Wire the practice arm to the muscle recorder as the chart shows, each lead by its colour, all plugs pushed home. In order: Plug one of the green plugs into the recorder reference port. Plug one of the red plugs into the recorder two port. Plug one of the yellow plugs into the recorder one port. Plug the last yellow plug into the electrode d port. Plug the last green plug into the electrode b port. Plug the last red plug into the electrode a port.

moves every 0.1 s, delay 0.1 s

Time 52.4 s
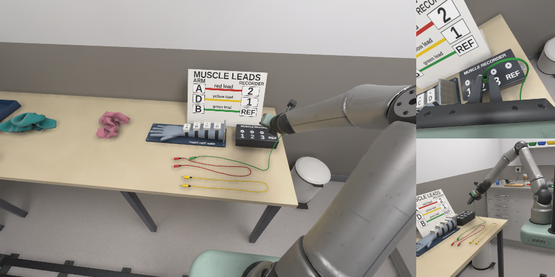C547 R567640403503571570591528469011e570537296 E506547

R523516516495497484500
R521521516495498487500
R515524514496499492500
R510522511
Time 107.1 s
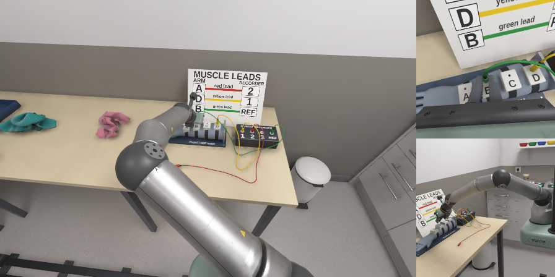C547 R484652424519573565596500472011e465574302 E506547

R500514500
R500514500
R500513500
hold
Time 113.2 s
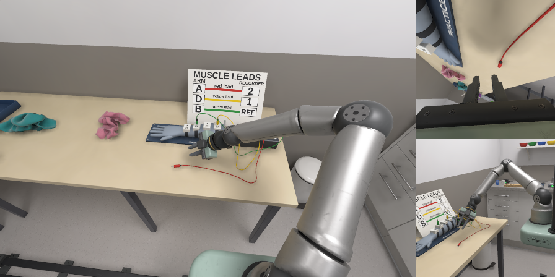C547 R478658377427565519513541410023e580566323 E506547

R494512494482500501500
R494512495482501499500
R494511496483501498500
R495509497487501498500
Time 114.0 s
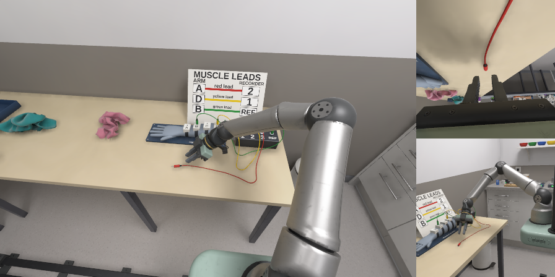C547 R474665374427568492511500401023e569570331 E506547

hold
R494504499
R487510498500501500500
R480516498500502500500
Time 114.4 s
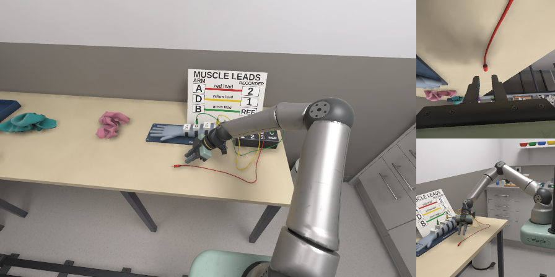C547 R472667374427568492511500401023e568570331 E506547

R477519497500502500495
R479518498
R484515498500501500496
R490511498
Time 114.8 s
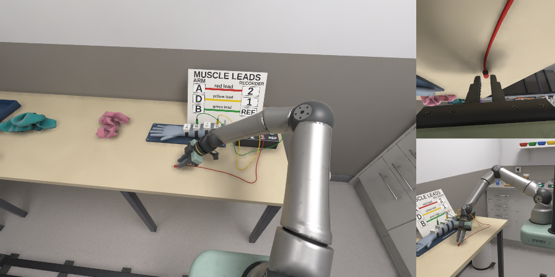C547 R463675373427568493509500400013e563576336 E506547

R495508499
R498504500
hold
R499501500500500500486
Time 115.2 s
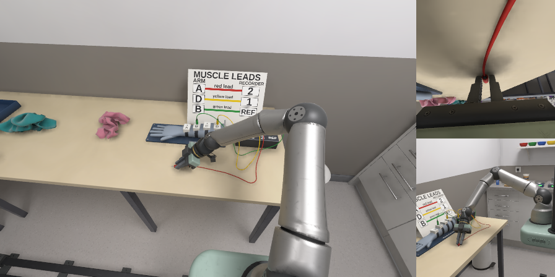C547 R461677373427568494509500400014e561578338 E506547

hold
R500501500
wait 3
R502490499
R503479498
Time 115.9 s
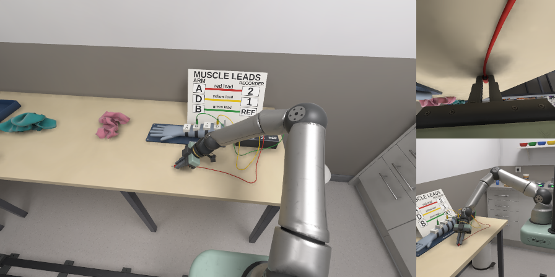C547 R461677373427568494509500400011e561578338 E506547

R504474497
R504477497
R502486499
hold
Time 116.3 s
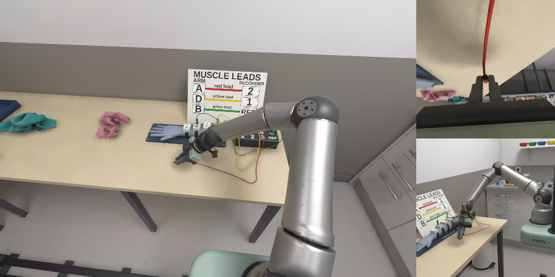C547 R462667372427568494508500400011e562570334 E506547

R500500500
hold
hold
hold
R500496500504499501500
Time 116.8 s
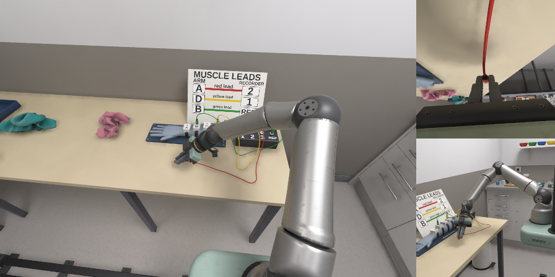C547 R462666371427568494509500400011e562569333 E506547

R500491500509499502500
R501487501514499502500
R503485503517499501500
R503485507517499500500
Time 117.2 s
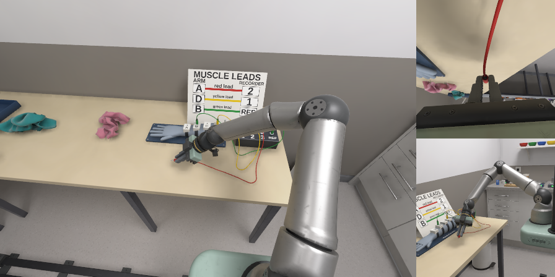C547 R463663372426567502510513401011e566568331 E506547

R503486510517499499500
R503487511517499498500
R504488512518499497500
R504488513518499496500
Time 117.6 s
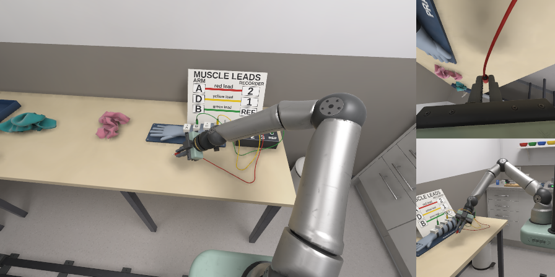C547 R464657376427566518512539409011e569564327 E506547

R504488514517499495500
R503489514516500494500
R503490514516500492500
R504490514516499491500
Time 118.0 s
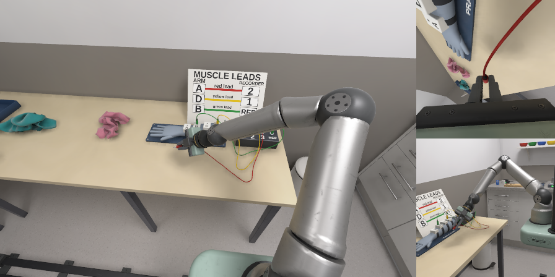C547 R466651382432564535517560422011e567558324 E506547

R504491515515499490500
R504492515515500489500
R503491515514500488500
R503491515513500487500
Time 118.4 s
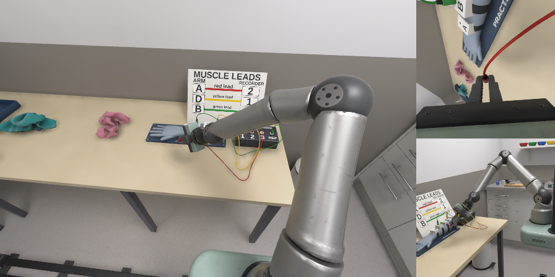C547 R468647388441564549529573438011e557549319 E506547

R503492515512500487500
R503493515511500486500
R503494515510500485500
R502494515509499484500
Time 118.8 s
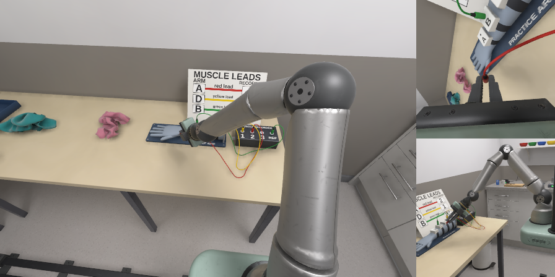C547 R469644395454565561545576453011e540541314 E506547

R502495516508499483500
R502496516507500483500
R502497516507500483500
R502498516505499483500
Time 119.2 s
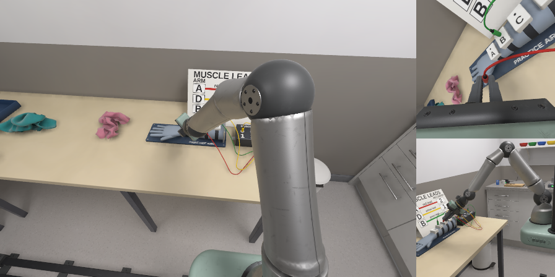C547 R470641402470566569563568463011e520538307 E506547

R502499517503499482500
R501500517502499482500
R500501516502499482500
R500503516501499482500
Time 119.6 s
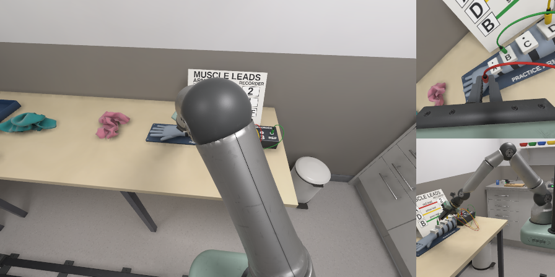C547 R471640410486568572580550468011e497542301 E506547

R499505516500499482500
R500507517498499482500
R500508517497498482500
R499512516496498482500
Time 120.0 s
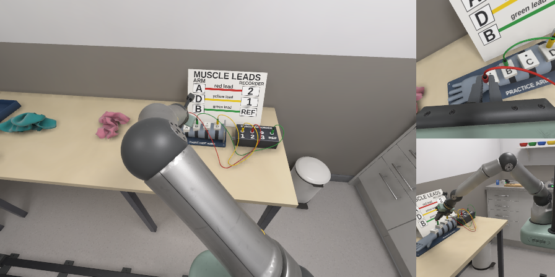C547 R471642417503570571591526469011e474557297 E506547

R499516516495498484500
R500519515496498488500
R503519512497499493500
R501512507
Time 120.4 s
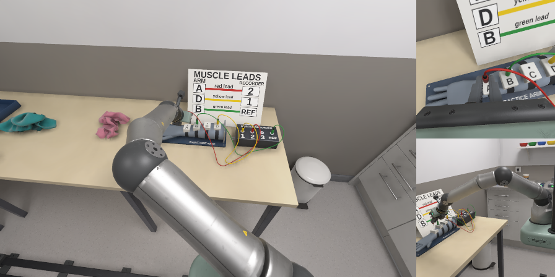C547 R471648424518573566596502471011e465573301 E506547

hold
hold
hold
R500503499
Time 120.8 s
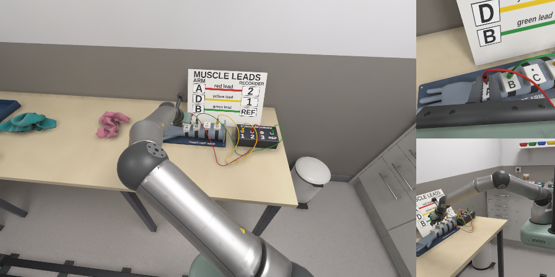C547 R471651426520573565596500472011e465576303 E506547

R501506499
R500509499
R500511500
R500512500
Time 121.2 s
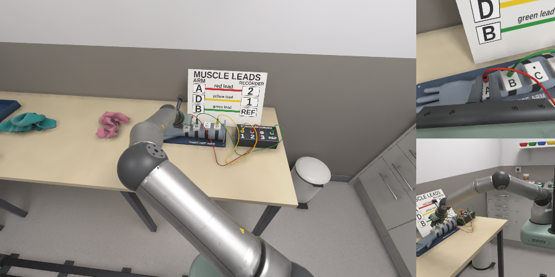C547 R471655426520573565596500472011e464577304 E506547

R500513500
R500514500
R500513500
R500512500499500500500
